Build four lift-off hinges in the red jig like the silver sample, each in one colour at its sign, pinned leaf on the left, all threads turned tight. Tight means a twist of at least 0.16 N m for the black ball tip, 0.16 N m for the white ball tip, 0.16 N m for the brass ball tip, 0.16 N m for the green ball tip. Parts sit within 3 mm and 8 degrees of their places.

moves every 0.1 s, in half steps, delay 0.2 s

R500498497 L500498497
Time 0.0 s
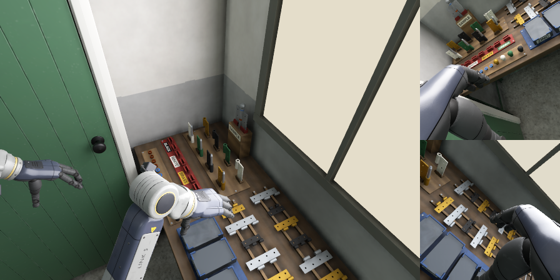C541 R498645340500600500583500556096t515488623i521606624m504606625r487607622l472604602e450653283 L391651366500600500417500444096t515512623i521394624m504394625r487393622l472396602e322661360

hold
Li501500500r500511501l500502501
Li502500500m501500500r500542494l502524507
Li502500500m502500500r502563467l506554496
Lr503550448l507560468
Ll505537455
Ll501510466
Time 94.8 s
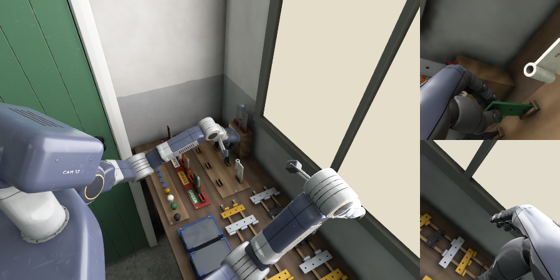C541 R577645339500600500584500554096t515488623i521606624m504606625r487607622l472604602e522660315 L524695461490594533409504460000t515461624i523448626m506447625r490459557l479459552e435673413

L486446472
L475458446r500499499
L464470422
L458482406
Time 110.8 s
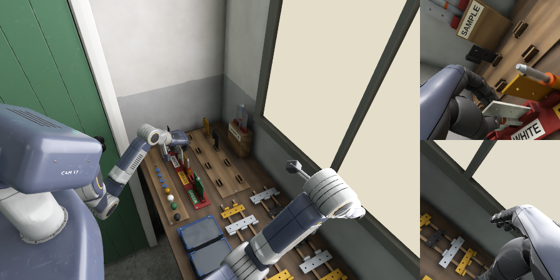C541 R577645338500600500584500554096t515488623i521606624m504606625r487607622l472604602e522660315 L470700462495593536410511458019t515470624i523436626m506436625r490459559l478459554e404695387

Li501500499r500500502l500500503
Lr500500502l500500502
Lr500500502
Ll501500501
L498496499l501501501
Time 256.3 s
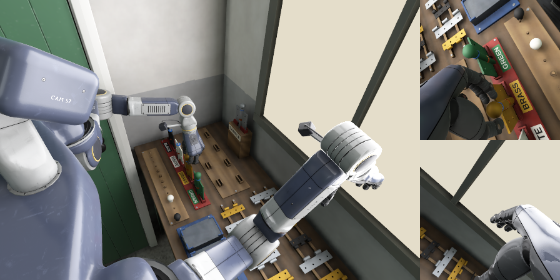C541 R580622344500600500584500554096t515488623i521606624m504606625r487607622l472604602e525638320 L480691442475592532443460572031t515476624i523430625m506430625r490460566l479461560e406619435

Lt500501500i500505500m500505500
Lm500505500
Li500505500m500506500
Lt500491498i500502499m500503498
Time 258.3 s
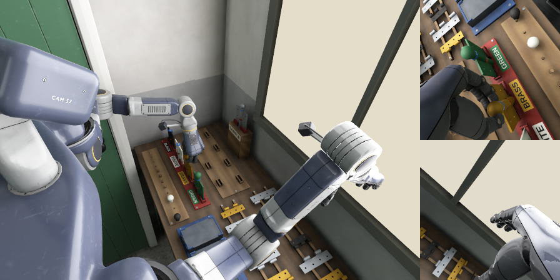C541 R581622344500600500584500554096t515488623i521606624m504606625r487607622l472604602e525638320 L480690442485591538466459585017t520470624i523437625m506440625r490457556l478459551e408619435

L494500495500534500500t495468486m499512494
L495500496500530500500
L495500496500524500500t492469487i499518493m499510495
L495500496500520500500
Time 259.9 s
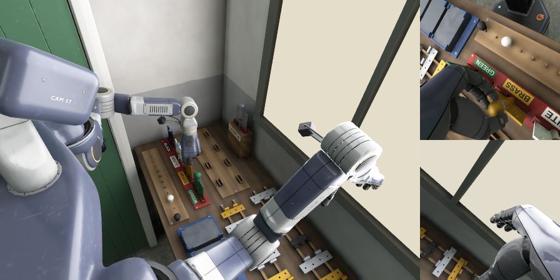C541 R580622344500600500584500554096t515488623i521606624m504606625r487607622l472604602e525638320 L479690442498591541495459591021t524472624i524434625m505439625r490457556l478459551e409618435

Lt494503501m501494501r500502506l501502505
Lt495501501r500501504
Lt497499500l500500502
Lr500500502l500500502
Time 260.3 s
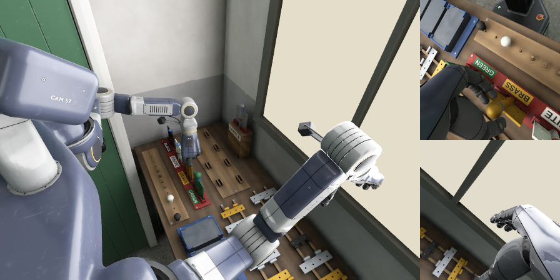C541 R580622344500600500584500554096t515488623i521606624m504606625r487607622l472604602e525638320 L479691442498591541495459591033t517477625i524430625m506430626r490459561l479461556e409618435

hold
Lr500500502
L500492497r500500502l501500502
L498480496r500500502
L494466491500492500500t499502500i500498500m500499500r500500502
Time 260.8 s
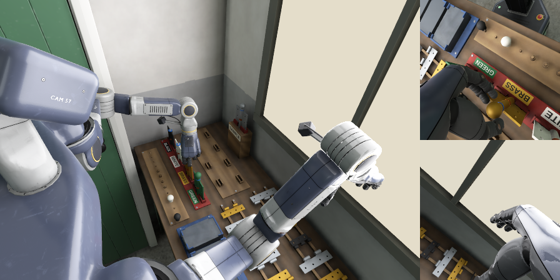C541 R580622344500600500584500554096t515488623i521606624m504606625r487607622l472604602e525638320 L479690442498591541495459591031t516476624i524430625m506430626r490459564l479461558e409618435

L489458482500476500500l500500501e484480501
L483466467500452500500e471480498
L473482452500430500500t500501500e458492493
L468498446500418500500e451504488
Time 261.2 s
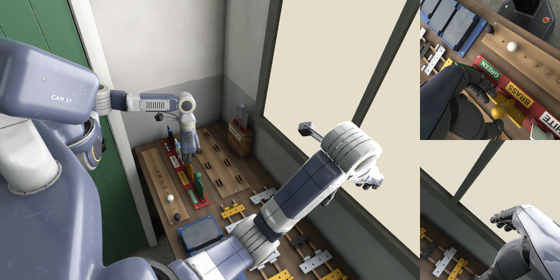C541 R580622344500600500584500554096t515488623i521606624m504606625r487607622l472604602e525638320 L477683438490591540477459588034t515478624i524428625m506429626r490459566l479461560e405614435

L470506447500416500500e455508486
L475518451500414500500e454512485
L478530456500410500500e462520484
L483542460500406500500e469526484
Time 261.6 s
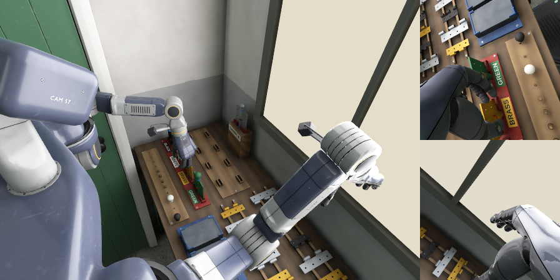C541 R580622344500600500584500554096t515488623i521606624m504606625r487607622l472604602e525638320 L470684427469591527430459559035t515478624i524428625m506429626r490459566l479461560e394616432

L483548462500408500500e473534482
L485552464498410499500e476542479
L484552465500412500500
L481552466500414500500
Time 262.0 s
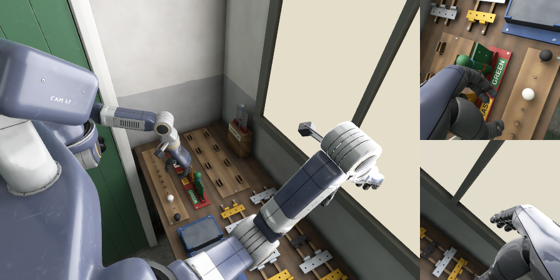C541 R580622344500600500584500554096t515488623i521606624m504606625r487607622l472604602e525638320 L466695418459591500409459501035t515478624i524428625m506429626r490459566l479461560e387623428

L483548467501418498500
L486538472501432498500
L490526480502454501500
L496514489502474501500
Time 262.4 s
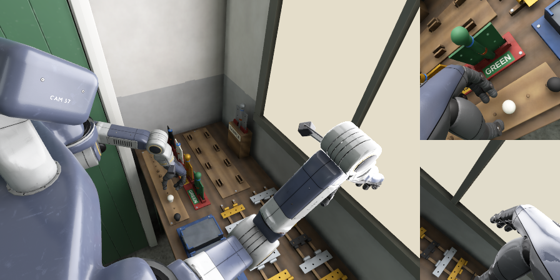C541 R580622344500600500584500554096t515488623i521606624m504606625r487607622l472604602e525638320 L463705411466591477423460450035t515478624i524428625m506429626r490459566l479461560e383635420

L499506494500490500500
hold
hold
hold
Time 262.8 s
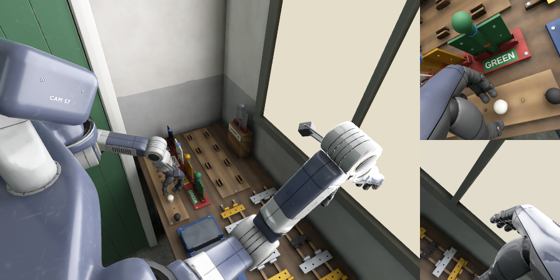C541 R580623344500600500584500554096t515488623i521606624m504606625r487607622l472604602e525638320 L463707409469591474430459441035t515478624i524428625m506429626r490459566l479461560e382638418

L497508498
L497518498
L497528498
L497532498
L498530496
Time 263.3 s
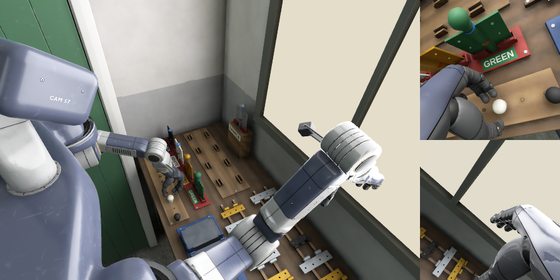C541 R580622344500600500584500554096t515488623i521606624m504606625r487607622l472604602e525638320 L463711409469591474430459442035t515478624i524428625m506429626r490459566l479461560e382640417

L500522497
L500510497
L498502499
hold
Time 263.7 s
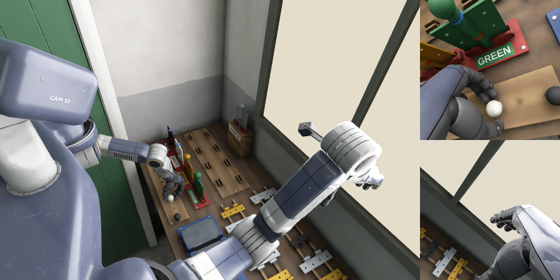C541 R580622344500600500584500554096t515488623i521606624m504606625r487607622l472604602e525638320 L463716409469591474430459442035t515478624i524428625m506429626r490459566l479461560e383642416

Lt500496501i499506500m500506500
hold
Lt500495500i500506500m500506500
Lt500494500i500506500m500506500
Lt500494500i500506500m500506500
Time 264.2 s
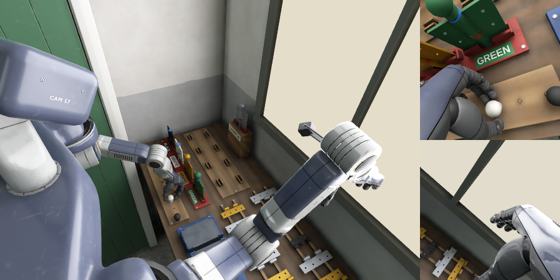C541 R580622344500600500584500554096t515488623i521606624m504606625r487607622l472604602e525638320 L462716409469591474430459442026t515475625i523433626m506434626r490459566l479461560e383642416

Lt500499500i500504500m500501499
Lt500494498i500503499m500504498l500500499
Lt501488496i499505498m500506497r500500497l500500498
Lt501486496i499505498m500507497l501500497
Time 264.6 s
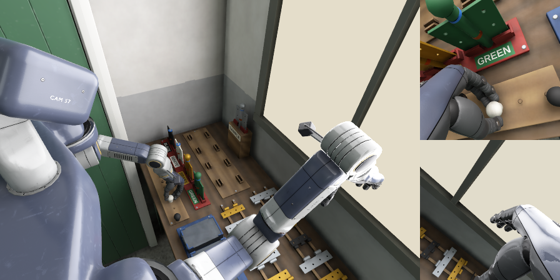C541 R580622344500600500584500554096t515488623i521606624m504606625r487607622l472604602e525638320 L463716409469591474430459442022t515473625i524437626m506436626r490459566l479461560e383642416

Lt501489497m500506498r500500497
Lr500500497l501499497
Lt501490497r500500497
Lr500500497l500500498
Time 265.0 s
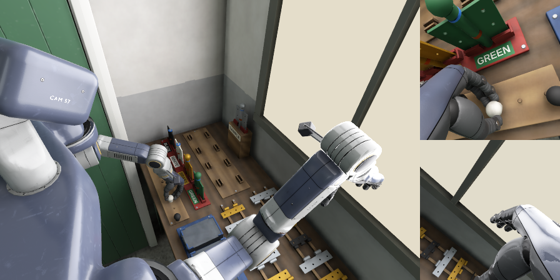C541 R580622344500600500584500554096t515488623i521606624m504606625r487607622l472604602e525638320 L462716409469591474430459442020t515471624i524437626m506437626r490460562l479461557e383642416

Lr500500497l500500498
hold
Lr500499498l500499498
hold
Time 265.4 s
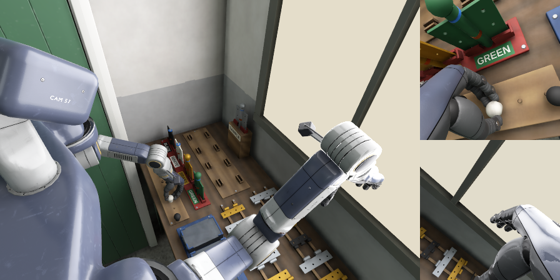C541 R580622344500600500584500554096t515488623i521606624m504606625r487607622l472604602e525638320 L462716409469591474430459442020t515471624i524437625m506437626r490459558l479460553e383642416

L500492497
L500482497r499499499l500499499
L500468497e503484512
L498452499
L498444513500486500500r500499499l500499499
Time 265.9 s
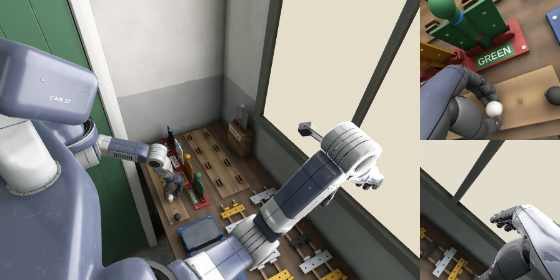C541 R580622344500600500584500554096t515488623i521606624m504606625r487607622l472604602e525638320 L463713409469591474430459442020t515471624i524437625m506437626r490458557l478459551e382640417

L495444539500460500500t501488497i499506498m500506497
L491450561500440500500t501486496m500507497
L489456574500430500500i499507498
L486458578500426500500e503498502
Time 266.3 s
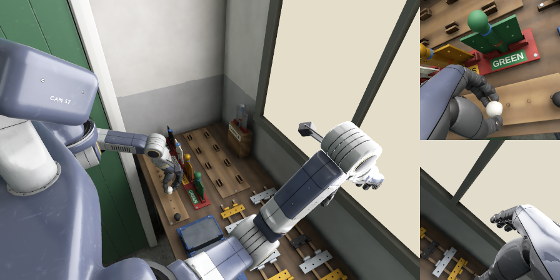C541 R580622344500600500584500554096t515488623i521606624m504606625r487607622l472604602e525638320 L462702415475591469442460429019t515471624i524437625m506437625r490457556l478458551e380638417

L486460578500426500500
L488460576502426501500
L489460574500426500500
L489460574500422500500e526494519
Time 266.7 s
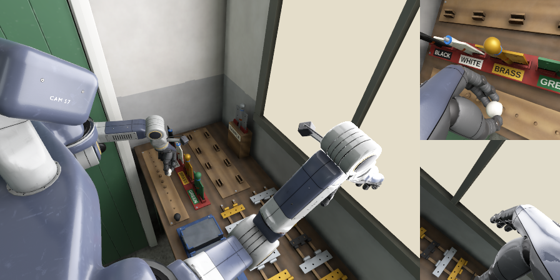C541 R580622344500600500584500554096t515488623i521606624m504606625r487607622l472604602e525638320 L460694432495591460489459409019t515471624i524437625m507437625r490457556l478458551e381638417

L490462573500418500500e532490524
L498466572502422501500e542492527
L511476571502428501500e553494530
L524486568500432500500e561492532
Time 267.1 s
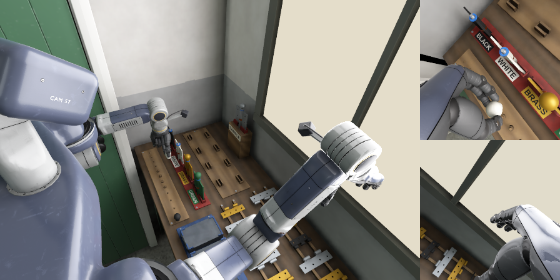C541 R580622344500600500584500554096t515488623i521606624m504606625r487607622l472604602e525638320 L459685451521591465547459422019t515471624i524437625m507437625r490457556l478458551e387637421

L532496564500434500500e570494530
L530500550502444501500e562494524
L520500533502460501500
L511496516503478500500
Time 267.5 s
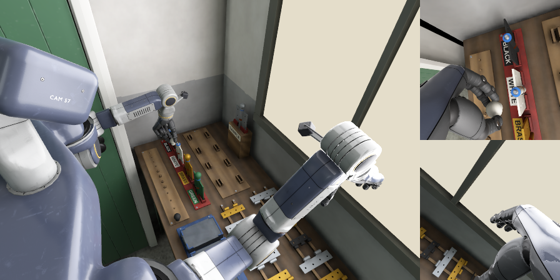C541 R580623344500600500584500554096t515488623i521606624m504606625r487607622l472604602e525638320 L464684465534591477576459450019t515471624i524437625m507437625r490457556l478458551e400636428

L505496504
L498498499501498498500
hold
L500498497
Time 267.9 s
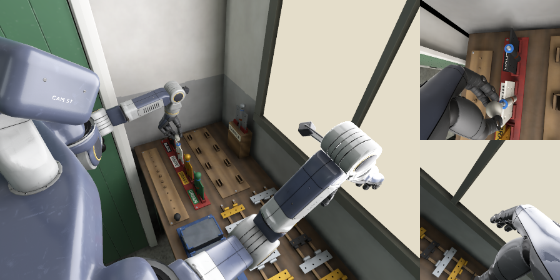C541 R580622344500600500584500554096t515488623i521606624m504606625r487607622l472604602e525638320 L467684469537591483583459461019t515471624i524437625m507437625r490457556l478458551e403636428

L501502496
L500506497
L498514499t502486496
L498522499
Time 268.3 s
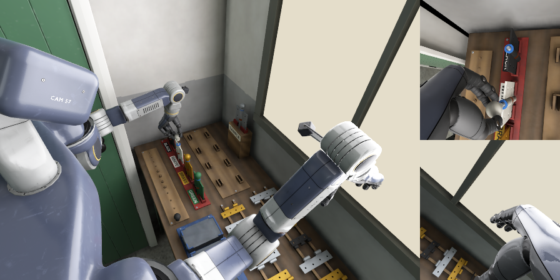C541 R580622344500600500584500554096t515488623i521606624m504606625r487607622l472604602e525638320 L467685469537591483583459461019t515471624i524437625m507437625r490457556l478458551e403636428

L498522499
L500516497
L498508496
L498502496
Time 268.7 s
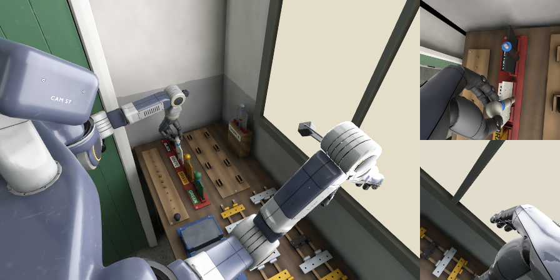C541 R580622344500600500584500554096t515488623i521606624m504606625r487607622l472604602e525638320 L467689469537591483583459461019t516471624i524437625m507437625r490457556l478458551e403639427

hold
hold
L500500500499528502500
L502498504499560502500e490480507
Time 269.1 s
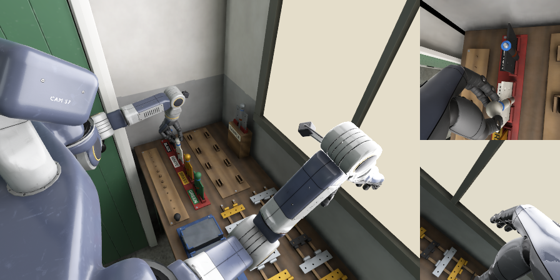C541 R580622344500600500584500554096t515488623i521606624m504606625r487607622l472604602e525638320 L467689469537591483582459461019t516471624i524437625m507437625r490457556l478458551e403639427

L505498504500588500500
L506498502500606500500e479478504
L507498500500612500500
L508498499501614498500e485480504
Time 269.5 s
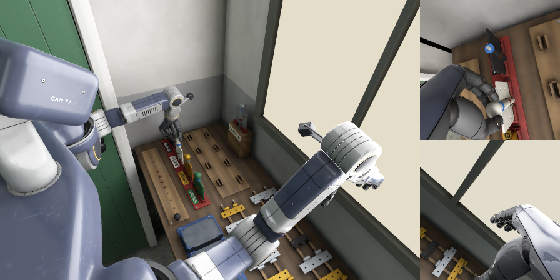C541 R580623344500600500584500554096t515488623i521606624m504606625r487607622l472604602e525638320 L467689469524591467554459427019t516471624i524437625m507437625r490457556l478458551e399635428

L508498496501614498500
L506498495503614500500
L508498493503614500500e501488506
L507498490500614500500e507486508
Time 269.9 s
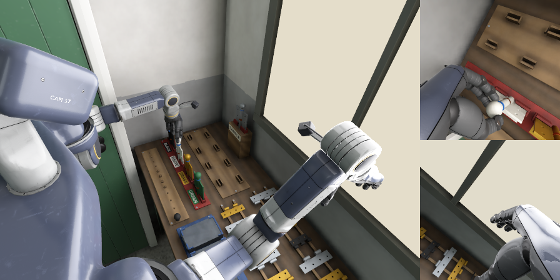C541 R580622344500600500584500554096t515488623i521606624m504606625r487607622l472604602e525638320 L467689469491591460480459411019t517471624i524437625m507437625r490457556l478458551e397632428

L506498489500614500500e512492507
L503498490501614498500e515494506
L501498488501614498500t499486496e517492508
L500498487500614500500
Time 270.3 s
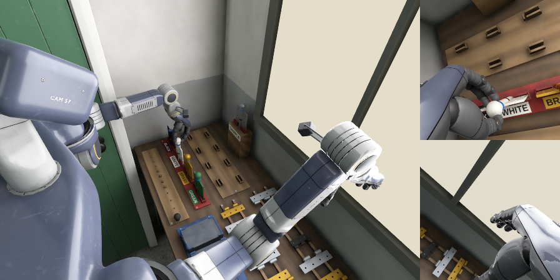C541 R580622344500600500584500554096t515488623i521606624m504606625r487607622l472604602e525638320 L468689469464591480420459456019t517471624i524437625m507437625r490457556l478458551e398629430

L498498486500614500500
L497498488500614500500
L494498488500614500500e523486510
L492498491500614500500e521486509
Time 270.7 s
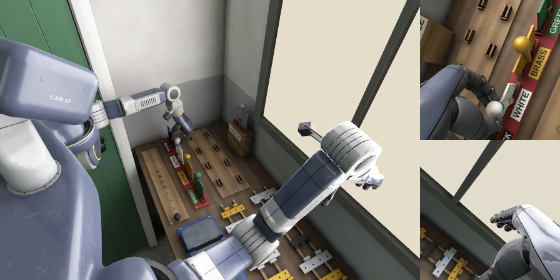C541 R580622344500600500584500554096t515488623i521606624m504606625r487607622l472604602e525638320 L468689468463591518418459541019t516471624i524437625m507437625r490457556l478458551e402628431

L490498493498616499500e521486509
L489498494498612499500e517486508
L491498496500594500500e514488505
L492498497500574500500t500489497i499505498m500505498e512492504
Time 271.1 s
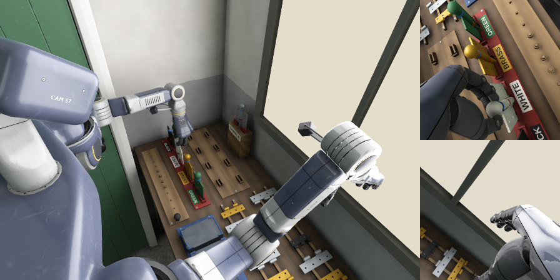C541 R580622344500600500584500554096t515488623i521606624m504606625r487607622l472604602e525638320 L467689468486591538468460586019t516471624i524437625m507437625r490457556l478458551e405625433

L497500498500542500500t500496499i500502499m500502499e510496503
L500500497500510500500t500501500i500499500m500499500
L501498496500474500500t500502500i500498500m500498500
L502498497500442500500t500503500i500496500m500496500
